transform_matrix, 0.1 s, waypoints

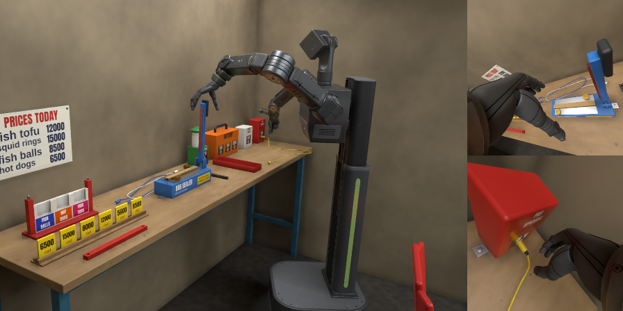R 198 -780 77, 10 9 -99, -22 -97 -11, 26, tips 13 20 105, 20 59 105, 6 59 105, -9 34 55, -18 33 50. L 559 102 354, 0 0 -100, -100 0 0, 81, tips 13 10 103, 18 -89 104, 3 -90 105, -11 -90 102, -24 -88 86. Base. Camera 450 1870 627, -1 -97 -26, -100 0 4
right matrix: 0.971 -0.220 0.095 0.198 -0.229 -0.969 0.090 -0.780 0.073 -0.109 -0.991 0.077; gripper: 0.026; thumb: 0.013 0.020 0.105; index: 0.020 0.059 0.105; middle: 0.006 0.059 0.105; ring: -0.009 0.034 0.055; little: -0.018 0.033 0.050
left matrix: 0.001 -1.000 -0.002 0.559 -1.000 -0.001 0.001 0.102 -0.001 0.002 -1.000 0.354; gripper: 0.081; thumb: 0.013 0.010 0.103; index: 0.018 -0.089 0.104; middle: 0.003 -0.090 0.105; ring: -0.011 -0.090 0.102; little: -0.024 -0.088 0.086
base: 0.000 0.000 0.000

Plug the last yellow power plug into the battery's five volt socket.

right matrix: 0.980 -0.180 0.086 0.194 -0.188 -0.977 0.099 -0.775 0.066 -0.113 -0.991 0.082; middle: 0.005 0.059 0.105; little: -0.018 0.033 0.049
left matrix: 0.001 -1.000 -0.002 0.560 -1.000 -0.001 0.000 0.102 0.000 0.002 -1.000 0.354
base: 0.000 0.000 -0.001
